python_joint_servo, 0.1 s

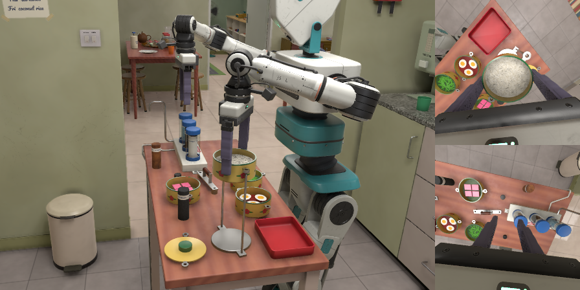R joints 112 17 -88 73 108 -104 58, 500 -78 296, 0 0 -100, 0 -100 0, 50. L joints 114 63 -97 89 101 -104 -11, 465 395 249, 0 -1 -100, 61 79 0, 115. Torso joints 392. Base. Camera 800 1360 682, -27 -90 -36, -96 27 3
right.servo_j([1.948, 0.303, -1.541, 1.275, 1.881, -1.806, 1.014])
right.gripper.move(0.050)
left.servo_j([1.991, 1.095, -1.696, 1.546, 1.763, -1.819, -0.197])
left.gripper.move(0.115)
torso.move(0.392)
base.move(0.000, 0.000, 0.000)

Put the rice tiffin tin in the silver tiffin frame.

right.servo_j([1.949, 0.305, -1.541, 1.278, 1.881, -1.806, 1.015])
left.servo_j([1.979, 1.102, -1.699, 1.561, 1.759, -1.804, -0.199])
left.gripper.move(0.109)
